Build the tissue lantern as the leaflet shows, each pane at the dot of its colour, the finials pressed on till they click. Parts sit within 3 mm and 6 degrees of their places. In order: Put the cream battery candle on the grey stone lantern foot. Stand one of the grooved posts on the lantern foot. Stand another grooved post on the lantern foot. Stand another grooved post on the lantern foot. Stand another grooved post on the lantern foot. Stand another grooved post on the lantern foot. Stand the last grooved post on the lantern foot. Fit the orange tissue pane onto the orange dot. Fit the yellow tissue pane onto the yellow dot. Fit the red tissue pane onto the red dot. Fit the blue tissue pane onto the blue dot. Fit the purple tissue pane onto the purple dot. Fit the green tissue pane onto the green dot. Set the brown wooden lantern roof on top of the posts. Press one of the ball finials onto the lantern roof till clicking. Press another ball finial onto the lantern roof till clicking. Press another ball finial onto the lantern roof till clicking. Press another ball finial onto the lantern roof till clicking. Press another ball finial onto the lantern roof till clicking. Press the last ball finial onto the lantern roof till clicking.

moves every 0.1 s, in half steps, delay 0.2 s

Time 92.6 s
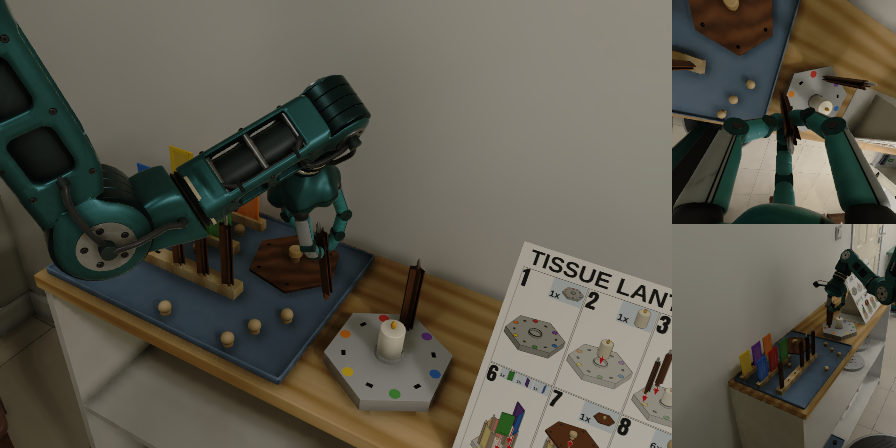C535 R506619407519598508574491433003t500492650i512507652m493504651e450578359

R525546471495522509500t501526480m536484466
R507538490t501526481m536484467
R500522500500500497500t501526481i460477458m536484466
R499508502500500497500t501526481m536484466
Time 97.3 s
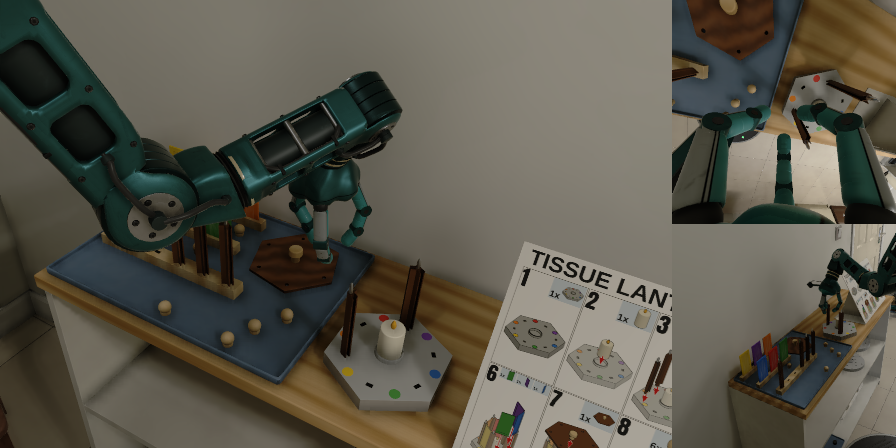C535 R505622420515599507587491451038t500473653i523513652m477514652e459573369

R448532591504404475500
R449526579503404477500
R451518571503402477500
R451510563500402477500
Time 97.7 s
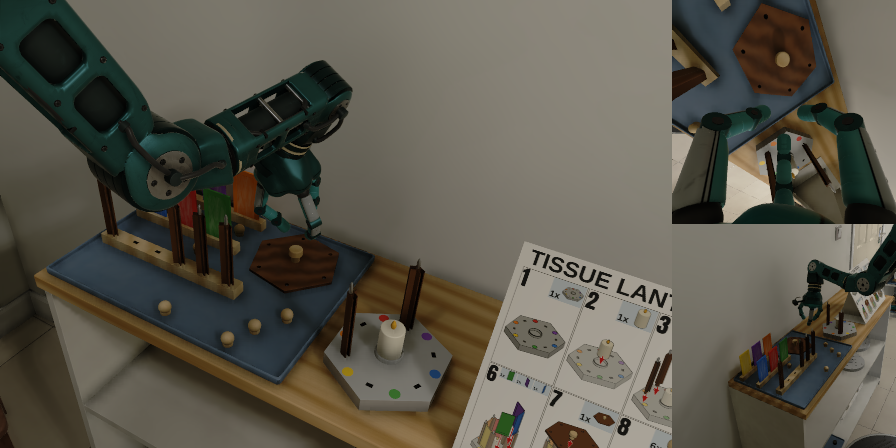C535 R495629439522596519596476510038t500473653i523514652m477514652e457571378

R452506556497402478500
R451498553494402478500
R449492549493404480500
R445484546489404481500
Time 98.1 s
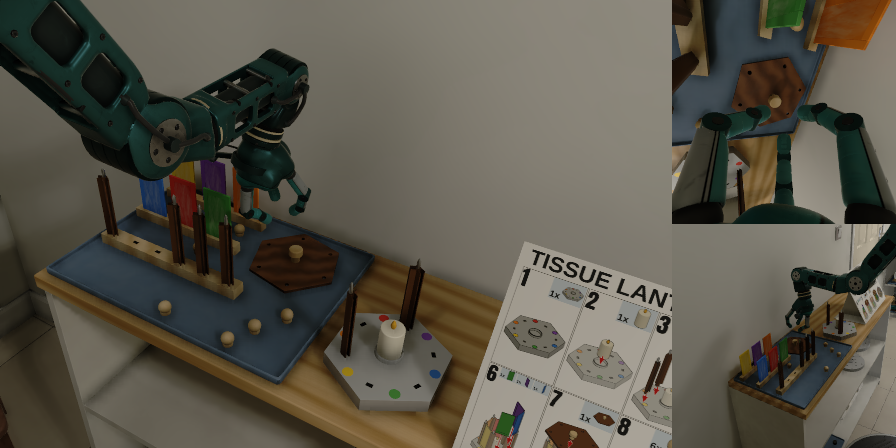C535 R484631452518592534559463571038t500473653i523514652m477514652e453567387

R441480541483402482500
R432474536481404483500
R423470532478404483500
R408470525477404485500
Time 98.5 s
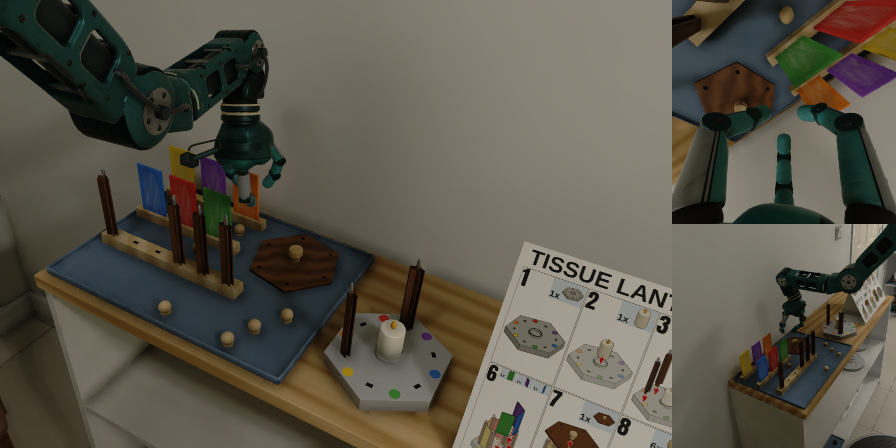C535 R472627462506594533491467594038t500473653i523514652m477514652e447564396

R391468520475406486500
R377472509474410488500
R370474501477416490500
R368480495482422491500
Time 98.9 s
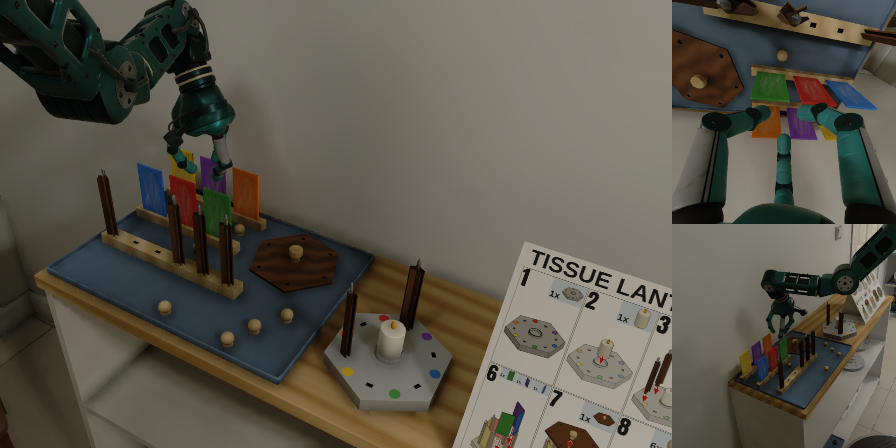C535 R450621467498599517428487568038t500473653i523514652m477514652e435561402

R370484489485428493500
R384490484489438494500
R404496484494450498500
R431506488497466500500
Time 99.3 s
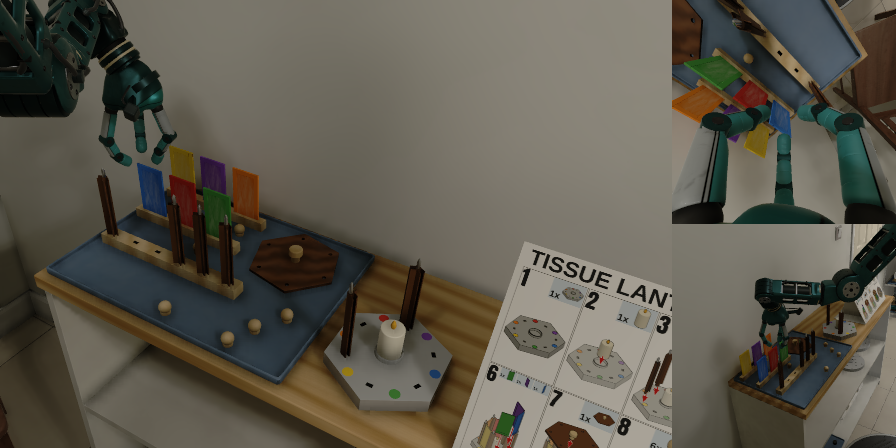C535 R419616464500600502401500513038t500473653i523514652m477514652e416561401

R460516492499480502500
R482516497500490500500
hold
hold
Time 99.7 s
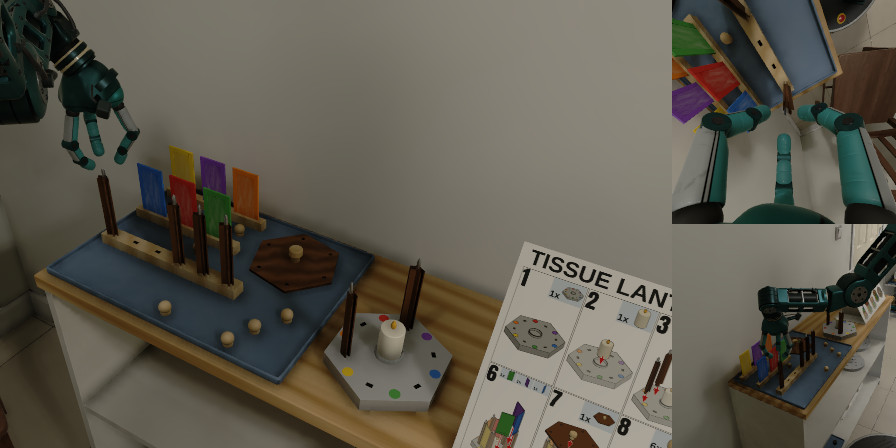C535 R409619462500600500400500495038t500473653i523514652m477514652e412562399

hold
hold
R503524500
R503548500t500503500i498499500m502499500
R500558500t500505500i496498500m504498500
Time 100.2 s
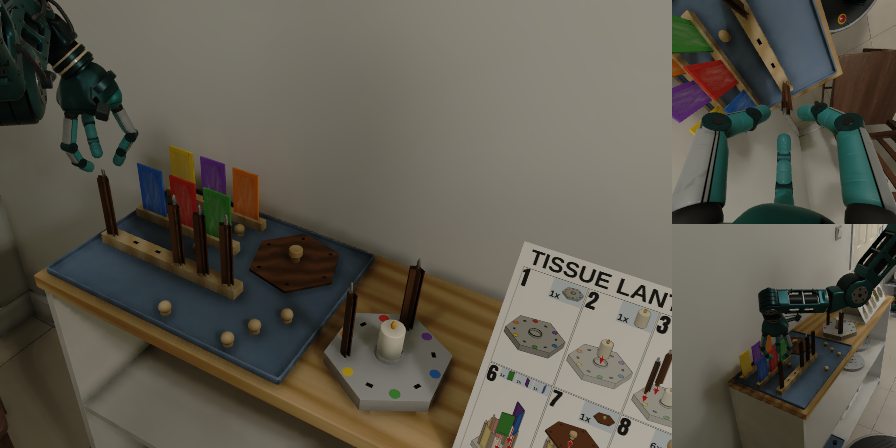C535 R409619462500600500400500495038t500473653i523514652m477514652e412562398

R499556502t500505500
R500544500t500505500i496498500m504498500
R500528500t500505500i496498500m504498500
R500512500t500505500i496498500m504498500
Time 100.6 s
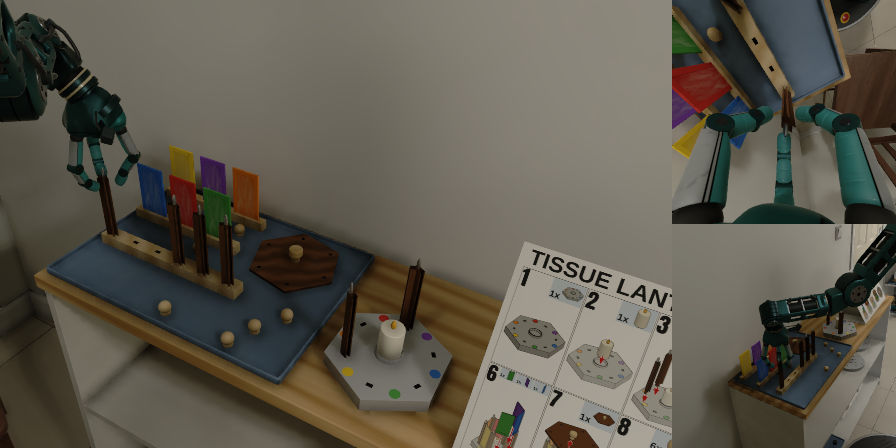C535 R409630462500600500400500495031t500477653i521512652m479512652e411561400

Rt500505500i496498500m504498500
Rt500505500i496498500m504498500
Rt500505500i496498500m504498500
Rt500505500i496498500m504498500
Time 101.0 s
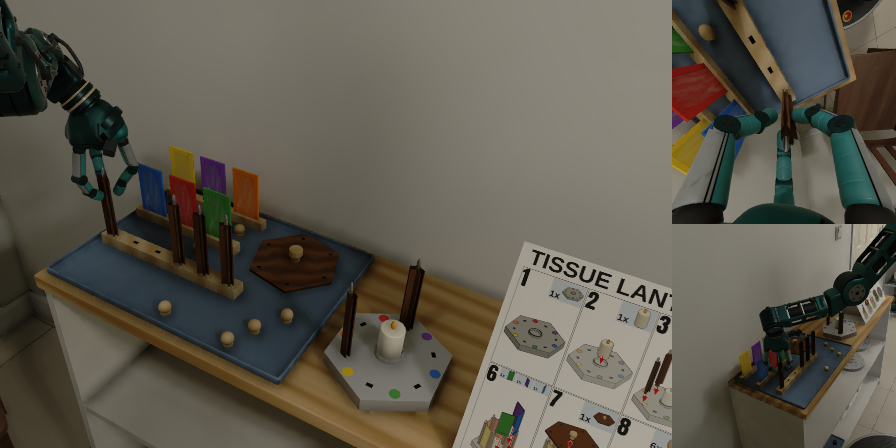C535 R409634462500600500400500495021t500483653i517510652m483510652e411560400

Rt500505500i496498500m504498500
Rt500505500i498499500m504498500
Rt500500499i500500499m504497500
Rt500499499i500500499m505497500
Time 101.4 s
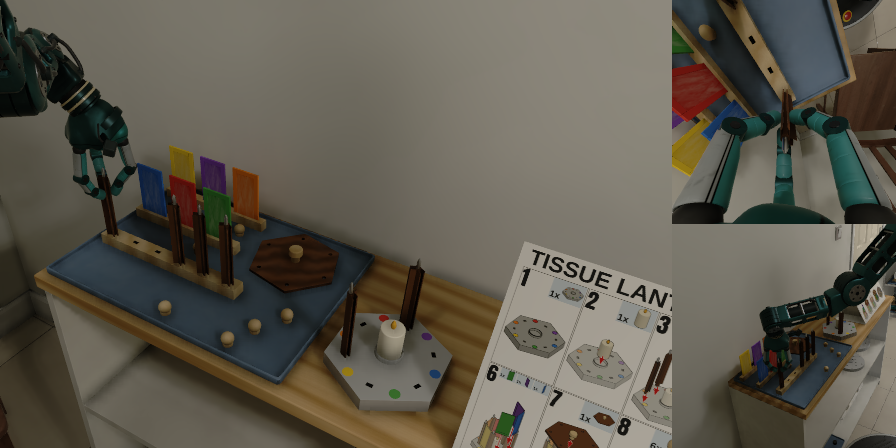C535 R409634462500600500400500495011t500489653i513508653m488507653e411560400

Rt500503499i497498499m501499499
Rt500517492i481489489m516491488
Rt500528483i467481475m530483474
R500498500t500534474i459476460m537478461
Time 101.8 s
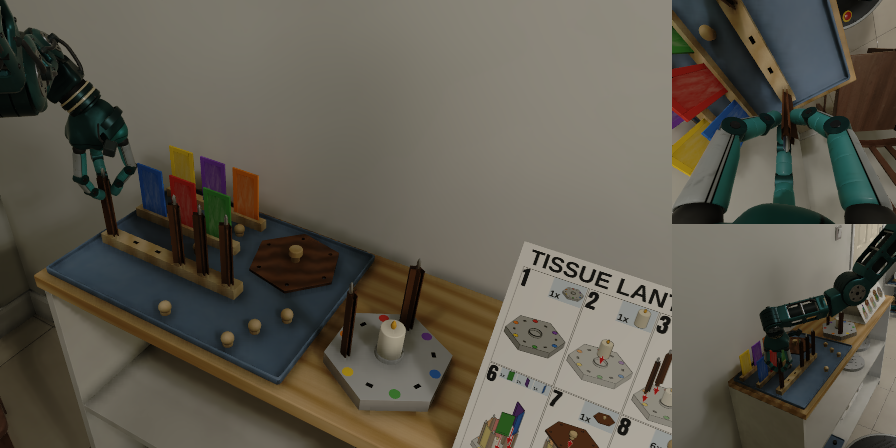C535 R409634462500600500400500495009t500489653i514508653m491505653e411560400

R500482500t500532475m536479464
R503460502499500502500t500531476m535480465
R513430515493510502500t500530477i459477461m534481466
R530408530488522503500t500529478
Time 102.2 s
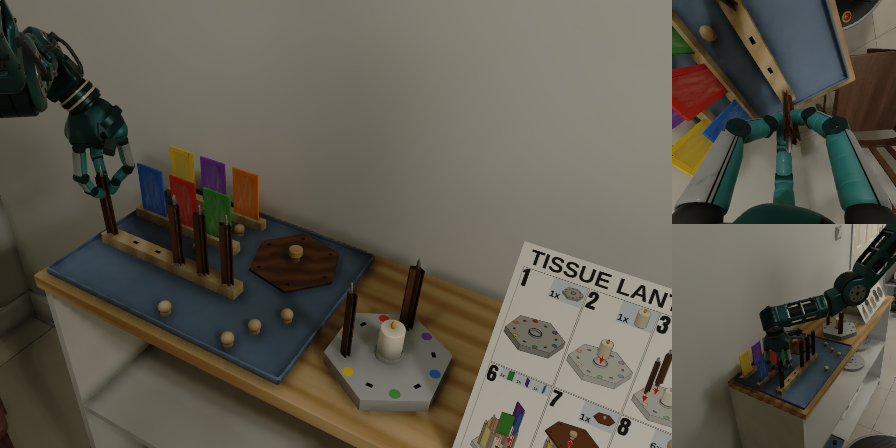C535 R409632462500600500400500495003t500494651i513508652m494504650e412561400

R550400546484536505500
R568404552483548509500m534482467
R588416553490560513500
R600434547500570513500m534482467
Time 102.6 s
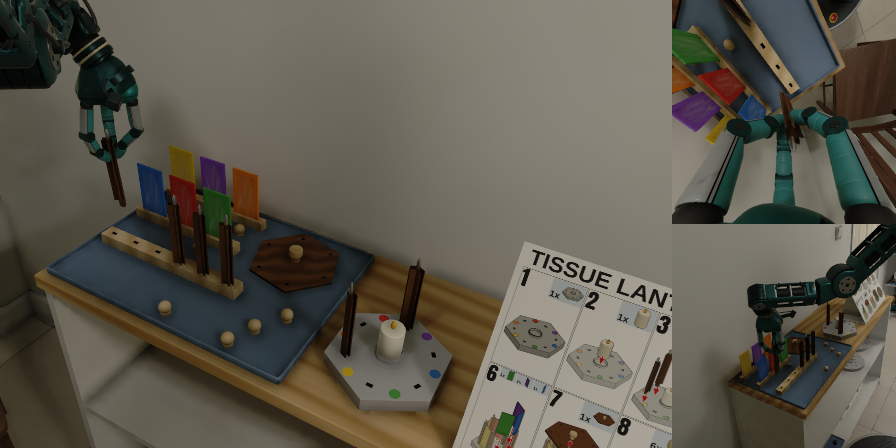C535 R417612469496600491401497515002t500495650i514508652m494503650e417546415

R601468532509580512500i458477460m534482467
R597498519514588508500i458477460m534483468
R589526503514594505500i458477460m534483468
R579540495509598505500i458477460m534483468
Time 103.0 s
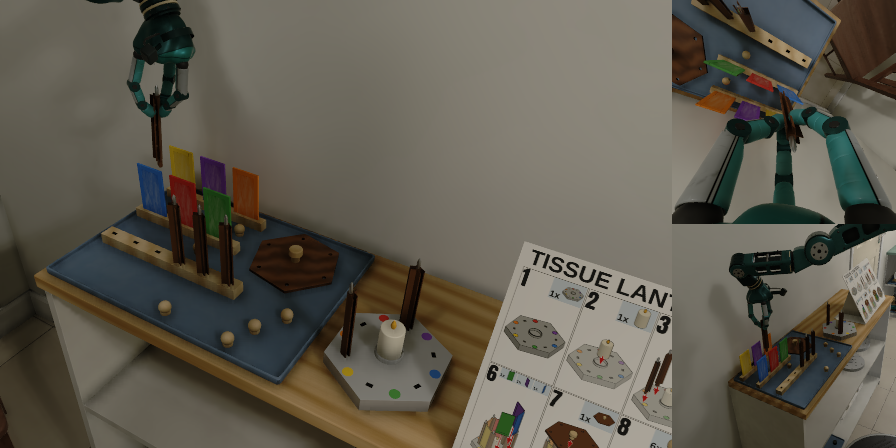C535 R435602478484599497419489558002t500495650i514508652m494503650e429530425

R571548484505598504500i458477459m534483468
R565544477502600504500i458477459m534484468
R560544468496598505500t501528478i458477459m534484468
R560536465491600505500t501528478i458477459m534484469
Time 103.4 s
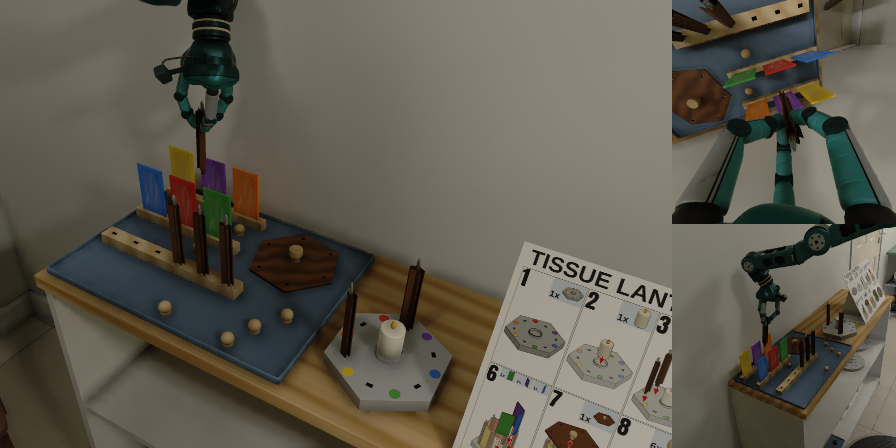C535 R452609478485598516478481596002t500495650i514508652m494503650e444530424

R559532459486600505500i457477459m534484469
R558528457484598505500t501528479i457477459m534484469
R559524452482596504500t501528479i457477459m534485470
R562520449482596501500i457477458m534485469
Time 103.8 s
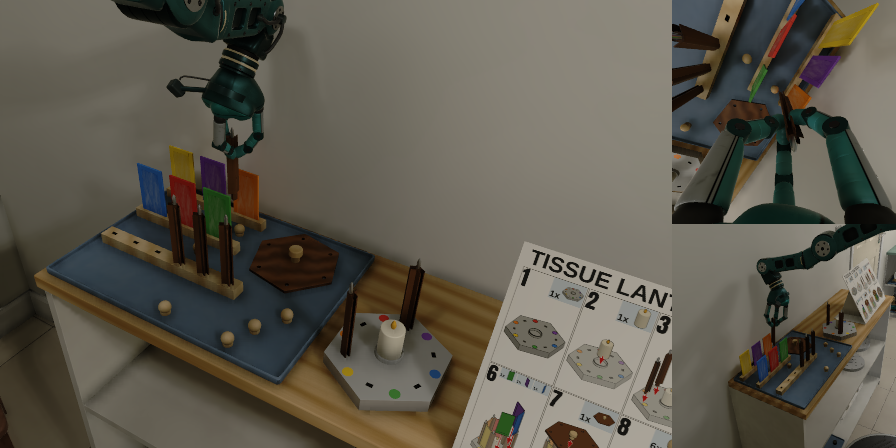C535 R465617470495598517550487586002t500495650i514508652m494503650e455537417

R563518445481598498500t501528479i457477458m534485470
R567516443481598498500t501528479i457477458m534485470
R568514441484598498500t501528479i457477458m534485470
R568512441486598495500t501528479i457477457m534486470
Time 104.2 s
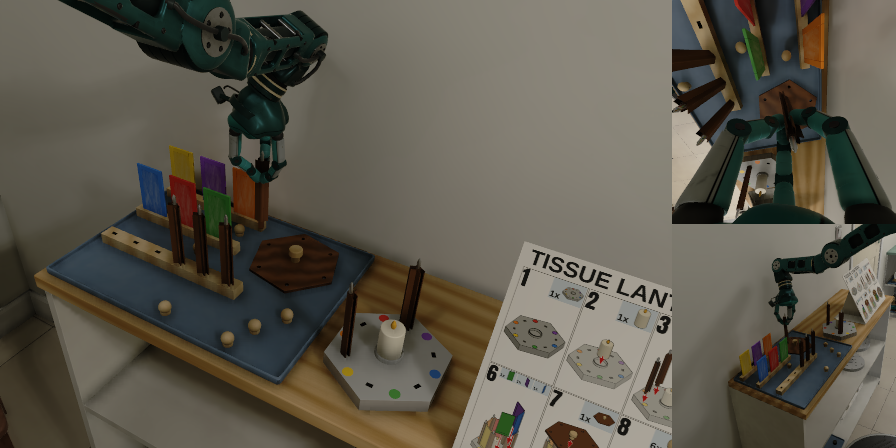C535 R481622458503600502597497523002t500495650i514508653m494503650e464548404

R567508438488598493500t501528479i457477457m534486470
R567504438489598491500t501528479i457477457m534486470
R566504437495600491500t501527479i457477457m534486470
R564502436497598490500t501527480i457477457m534486471
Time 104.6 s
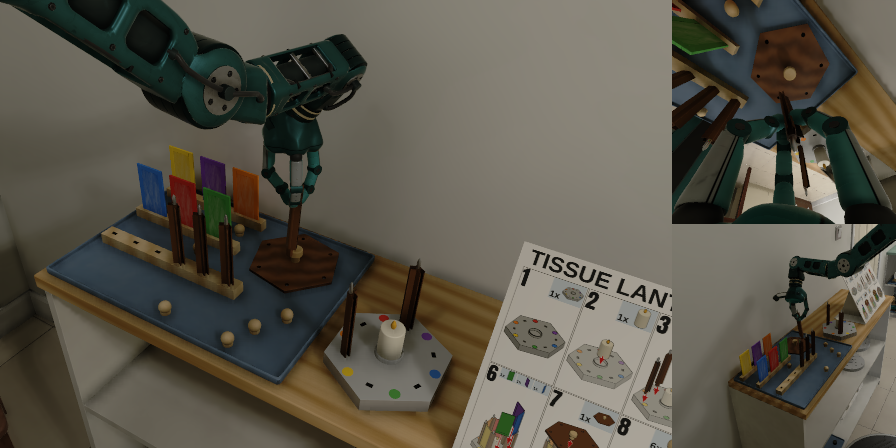C535 R496624445503599489587492452002t500495650i514508653m494504650e467559390

R564500433500598490500t501527480i456477457m534486471
R562500432501598488500t501527480i456477457m534487471
R559502429504596488500t501527480i456477456m534487471
R556502430508592486500t501527480i456477456m534487471
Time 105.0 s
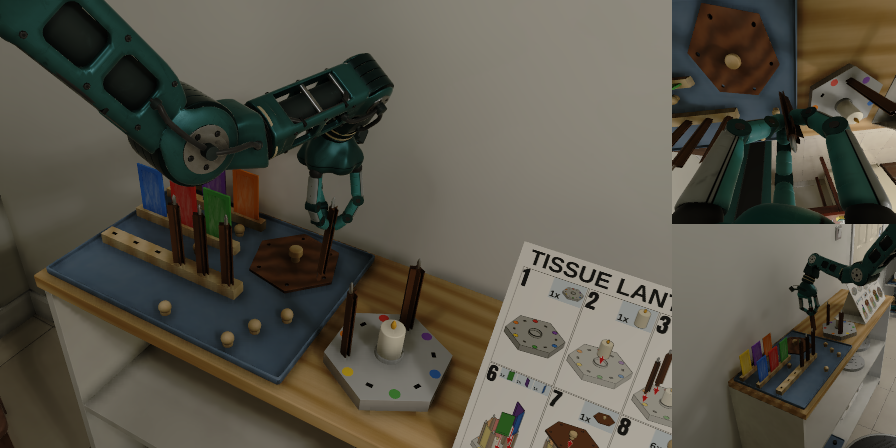C535 R508625432500599486540487409002t500495650i514508653m494504650e466566380

R547506438510580487500t501527480i456477456m534487471
R537512448509566489500t501527480i456477455m534487471
R524520465505542491500t501527480i456477455m534487471
R512524481502520494500t501527480i456477455m534487471
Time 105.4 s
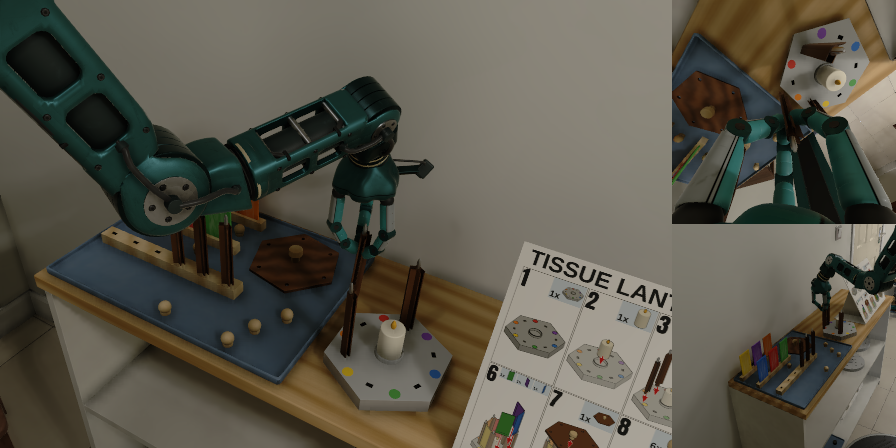C535 R520625418501600492473492404002t500495650i514508653m494504650e461572368

R505518494t501527481i456477455m534488472
Rt501526481i456477455m534488472
R499500502498500499500t501526481i456477455m534488472
Rt501526481i456477455m534488472
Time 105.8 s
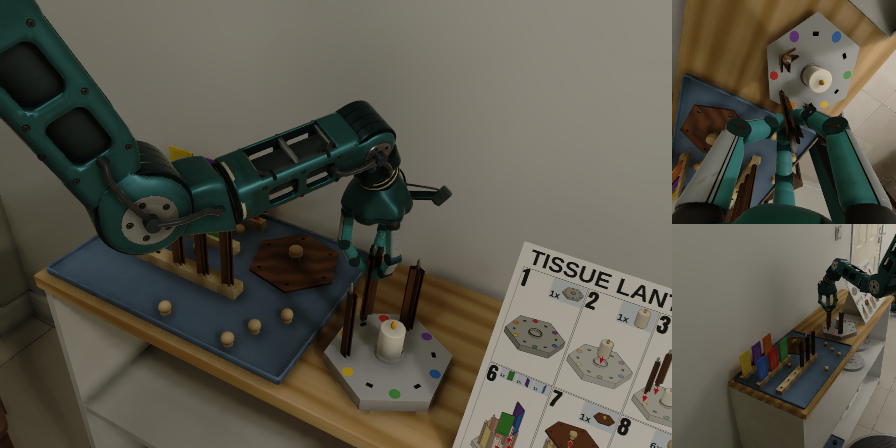C535 R524629413503600494453497412002t500495650i514508652m494504650e458574365

Rt501526481i456477454m534488472
Rt501526481i456477454m534488472
Rt501526481i456478454m534489473
Rt501526481i456478454m534489473
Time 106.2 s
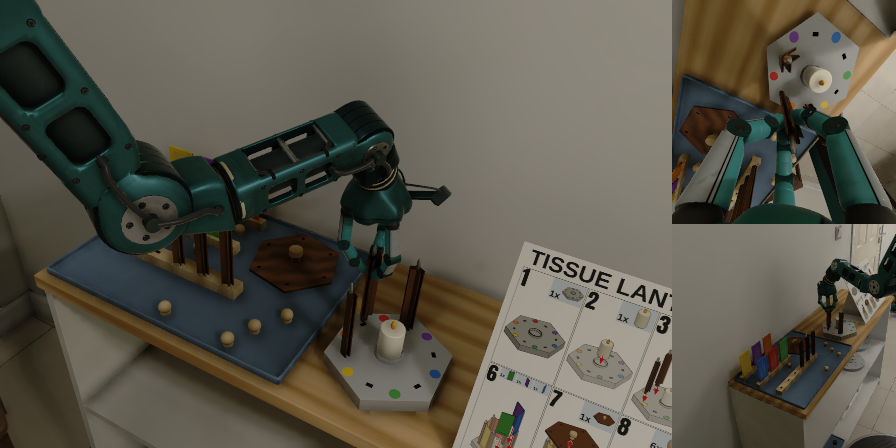C535 R524629413504600494453496412002t500495650i514508652m494504650e458574365

Rt501526481i456478454m534489473
Rt501526481i456478453m534489473
R500500500500502500500t502526481i456478453m534489473
R500502503498512499500t502526481i455478453m534489473
R501504506494522498500t502526481i455478453m534489473
R501506506494516498500t502525482i455478453m534490474
R500506503t502525482i455478453m534490474
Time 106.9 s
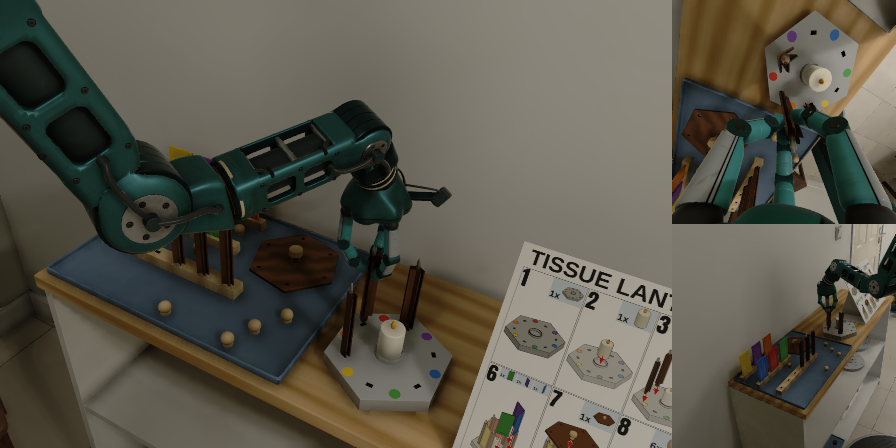C535 R524630413504600492448495415002t500495650i514508652m494504650e457574366

R500508500t502525482i455478453m534490474
R500510500t502525482i455478452m534490474
R500512500t502525482i455478452m534490474
R500512500t502525482i455478452m534490474
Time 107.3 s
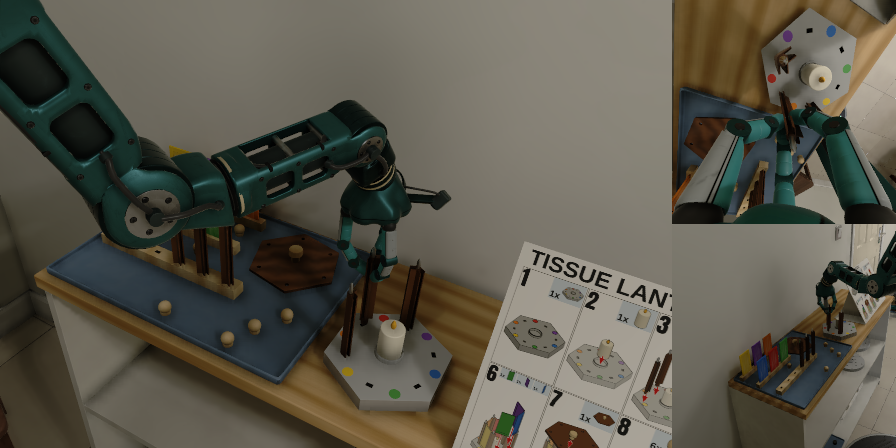C535 R524631414504599490444494418002t500494651i513508652m494504650e457574367

R500510500t502525482i455478452m534491474
R500512500t502525483i455478452m534491475
R498512499t502525483i455478452m534491475
R500510500t502525483i455478452m534491475
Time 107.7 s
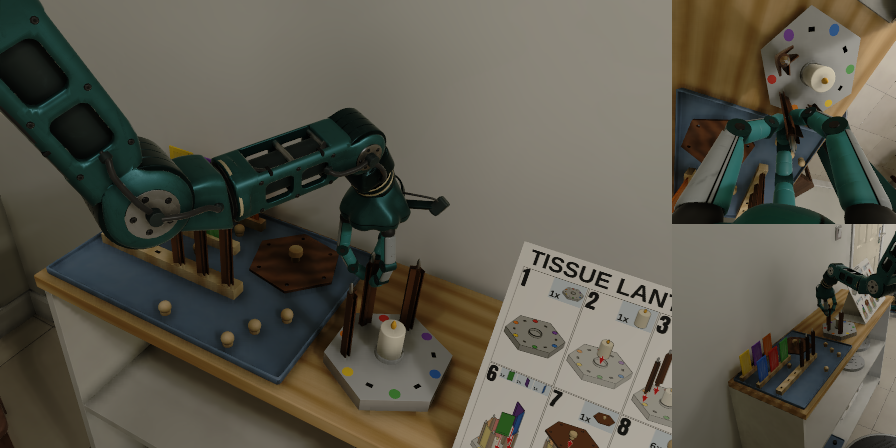C535 R524634414504599490444494417002t500494651i513508652m494504650e458574367

R500508500t502525482i455478451m534491474
Rt502525482i455478451m534491474
Rt502525483i455478451m534491475
Rt502525483i455478451m534491475
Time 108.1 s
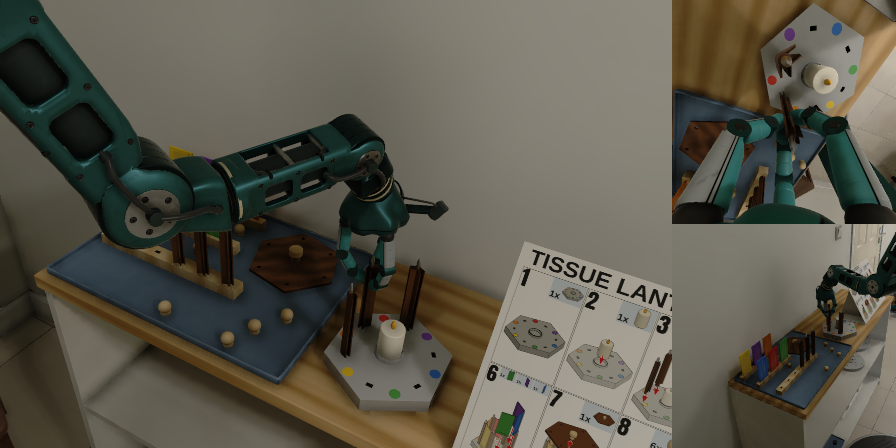C535 R524635414504599490444494417002t500494651i513508652m494504650e458574367

Rt502523484i457478457m533490476
Rt501512493i474488483m516494491
R498502499t500499500i499500500m501500500
Ri501500500m499500500
Rt500499500i501500500m499501500
Rt500498499i500500499m499501499
Rt500497500i501501499m498501500
R501488498t500487501i506504499m490506501
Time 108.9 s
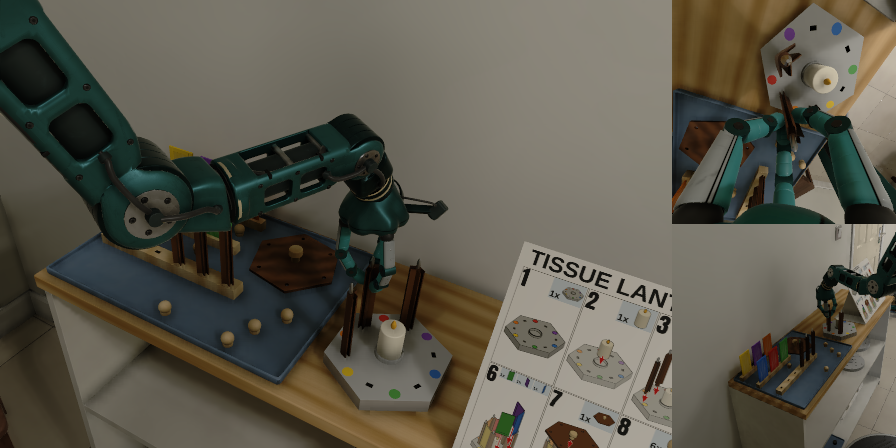C535 R524635414504599490444494417007t500492651i516509654m492505651e457574367

R501466498t500482501i511507499m484509501
R500442500502502501500t500486501i509505500m487507501
R497424498503502502500t500495500i501500500m496503501
R483422499505498504500t500497500i501500500m497502501
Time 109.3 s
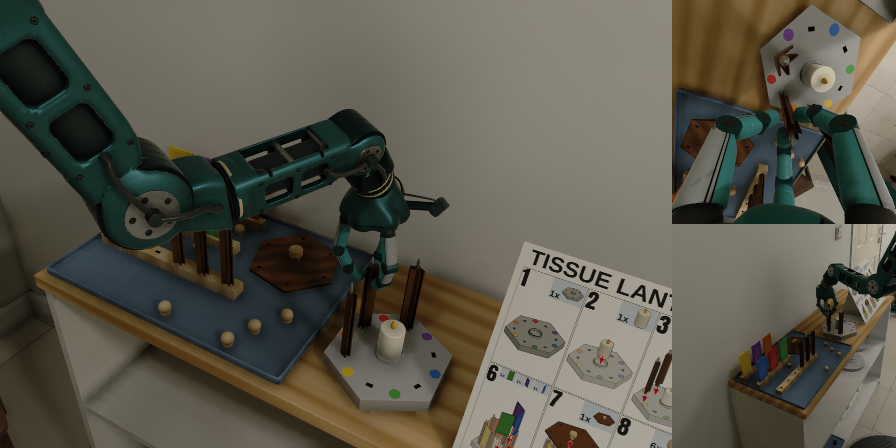C535 R524632414504599490444494417024t500481652i521512652m484509651e457574367

R460436507505490506500t500498500i498499500
R429454521507478508500
R402468536505464506500
R386482546502454507500
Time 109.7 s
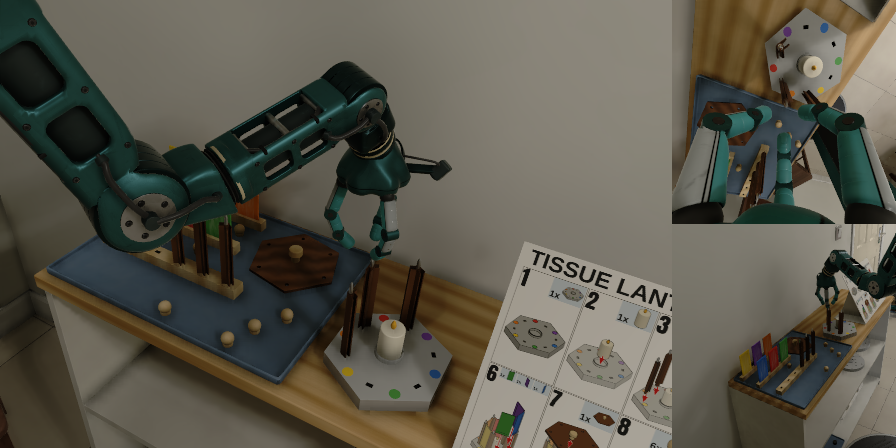C535 R517616415501600495448496415038t500473652i524514652m477513652e454575365

R381492553501450506500
R380498554502448504500
R380502554502446504500
R380504551500446503500
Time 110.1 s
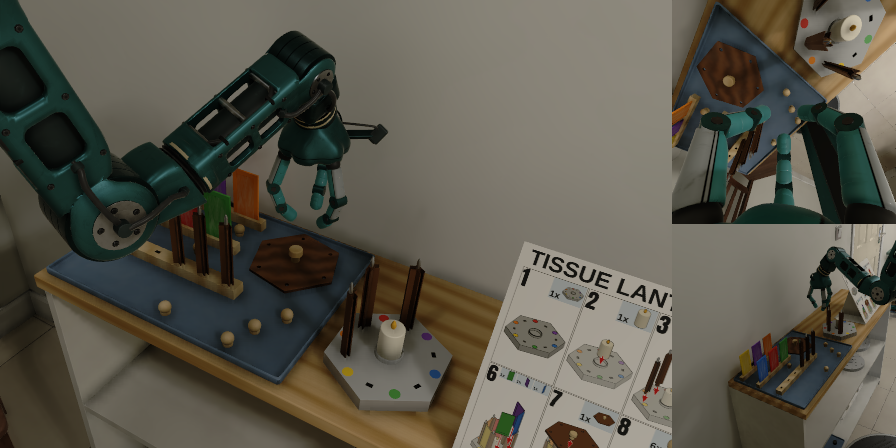C535 R493612425500600497479497402038t500473652i524514652m476514653e446578365

R379506549500444503500
R382508548503444502500
R383512547503446502500
R396516541503454502500
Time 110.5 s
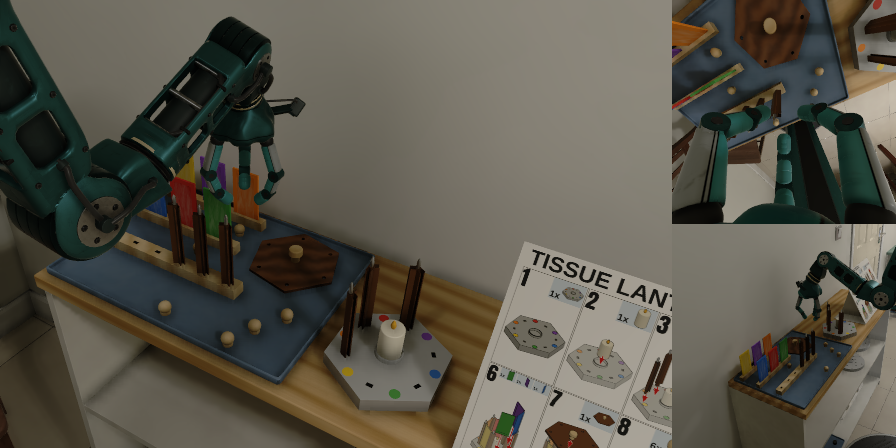C535 R471613434500600497515497401038t500473652i524514652m476514653e441578366

R414516533503462502500
R439520524503474502500
R467522513503486502500
R488518506502494501500
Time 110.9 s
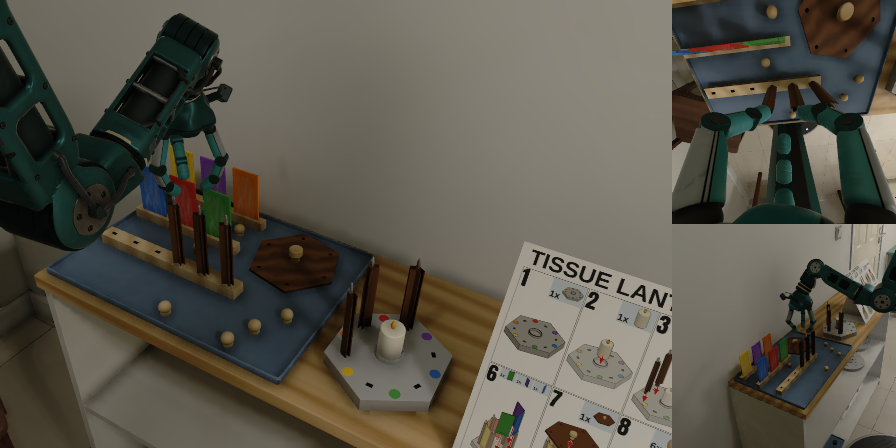C535 R447616443500600499550499414038t500473652i524514652m476514653e436578369

R496510502
hold
hold
hold
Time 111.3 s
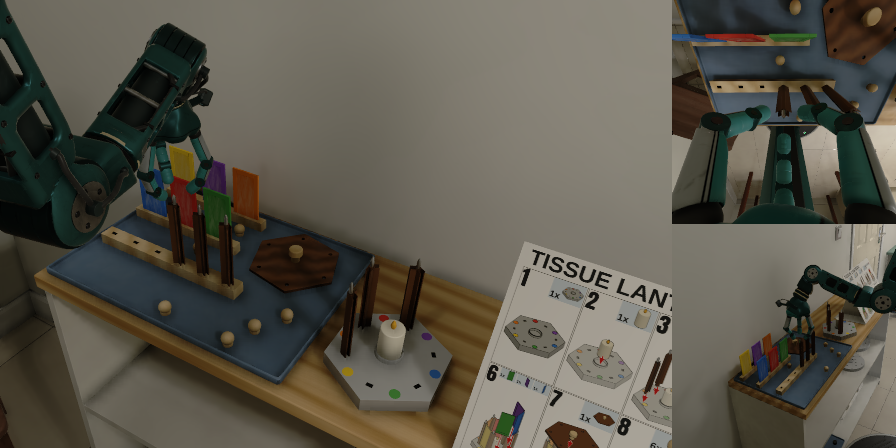C535 R444619444500600499554500416038t500473652i524514652m476514653e435578369

R500522500
R500546500t500502500i498499500m503498500
R500558500500498500500t500504500i496498500m505497500
R500556500
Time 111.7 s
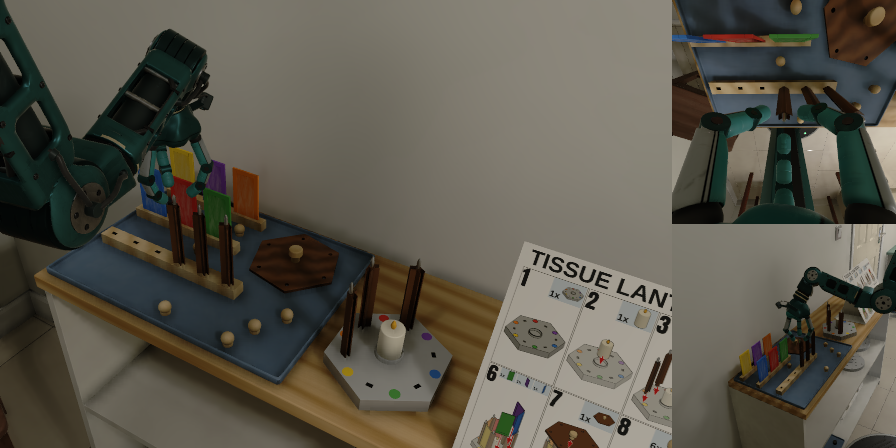C535 R444624445500600499554500416037t500473652i523514652m477513653e435579368

R501544498t500504500i496498500m505497500
R501528498t500504500i496498500m505497500
R500512500t500504500i496498500m505497500
Rt500504500i496498500m505497500
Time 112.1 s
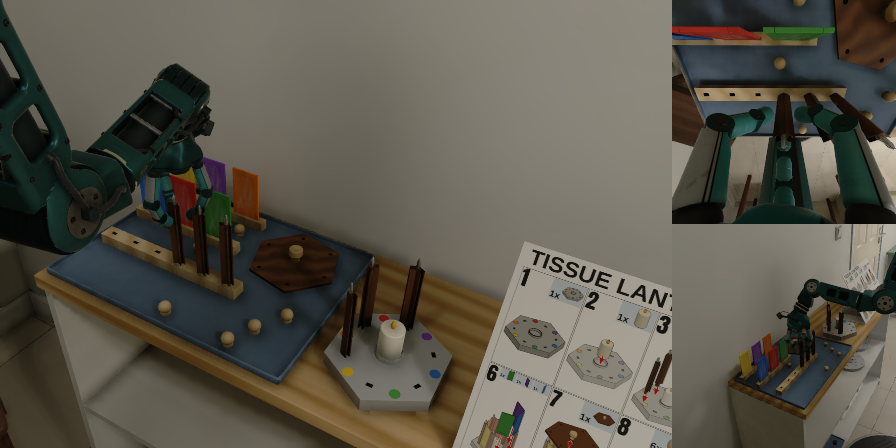C535 R444633445500600499555500416028t500478652i520511652m482511653e435579367

Rt500504500i496498500m505497500
Rt500504501i496498500m505497500
Rt500504501i496497500m505497500
Rt500505500i496497500m505497500
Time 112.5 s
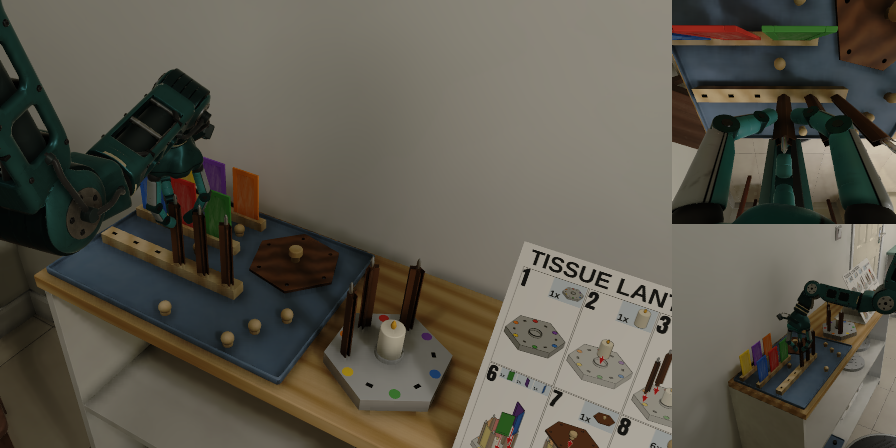C535 R444634445500600500555500416015t500483652i515509653m488507653e435579367

Rt500501500i498499500m501499500
Rt500513493i484491490m517490488
R500498500t500525484i470483476m532482473
R500478500t500534475i461478462m540477458
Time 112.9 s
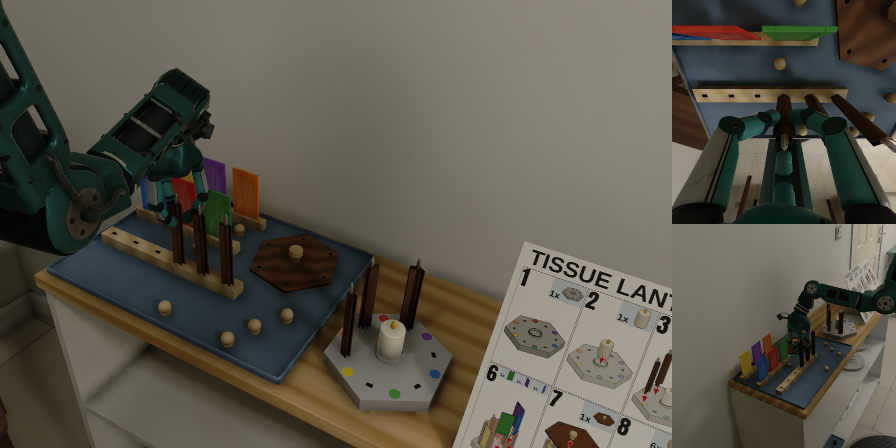C535 R444634445500600500555500416010t500486653i512507653m490506653e435579367

R504454501t500531477i463479464
R526442512498506499500t500529479i465480466m539477460
R553440523496514499500t500526482i467482469
R590446521494524501500t500525483i467482469m541476459
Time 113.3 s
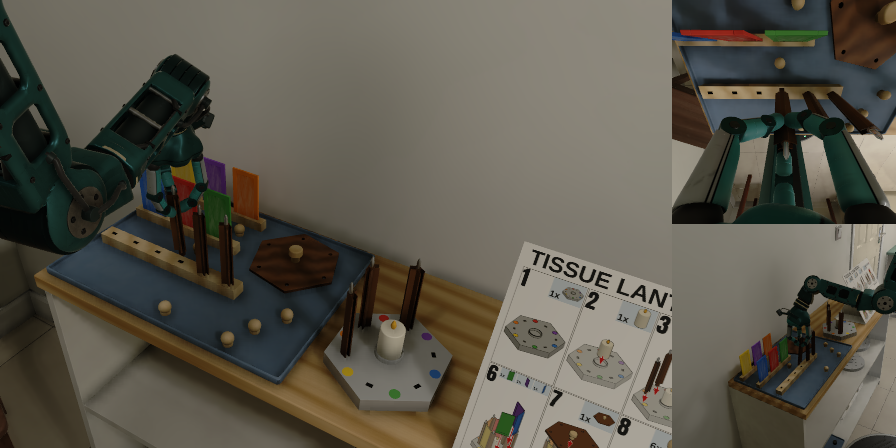C535 R446626445500600500553500415004t500492649i508505650m489507653e436578369

R620456514494532501500i467482469
R634470500497536500500i467483469m541476458
R635478488497536500500i467483469
R635486478498536499500t499525483i467483469
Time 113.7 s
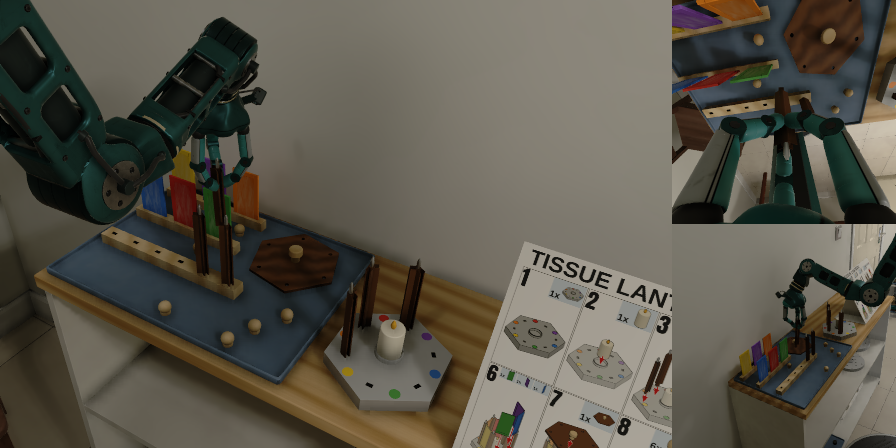C535 R469616448499600496534497406004t500492649i508505650m489507653e445574377

R638490472498536499500t499525483i467483470
R634494467501536498500t499525483i466484470
R634494464501534498500t499524483i466484469m542476457
R633496458501534498500t499524483i466484469
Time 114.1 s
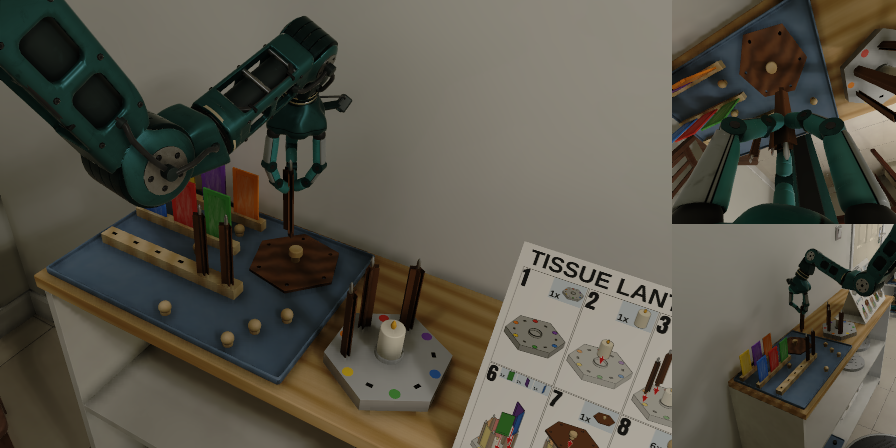C535 R499614443497600496507496400004t500492649i508505650m489507653e458569379

R633498455502534497500t499524483i466485470
R629502447504534495500t499524483i466485469
R625502442504534495500t499524483i466485469m542476456
R618508432504534495500t499524484i466486470
